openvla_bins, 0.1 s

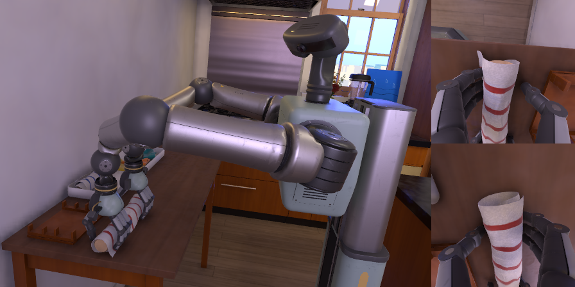R -283 229 1065, -7 96 27, 99 11 -12, 63, tips 0 -41 145, 23 39 147, 0 39 147, -23 39 147. L -315 272 894, -9 96 27, -99 -12 12, 63, tips 0 41 145, 23 -40 147, 0 -40 147, -23 -39 147. Base. Camera 545, 8 -96 -27

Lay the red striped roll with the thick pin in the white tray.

128 128 128 128 128 128 88 128 131 128 128 125 128 128 125 128 128 125 128 130 128 128 128 128 128 89 128 125 128 128 131 128 128 131 128 128 131 128 128 128 128
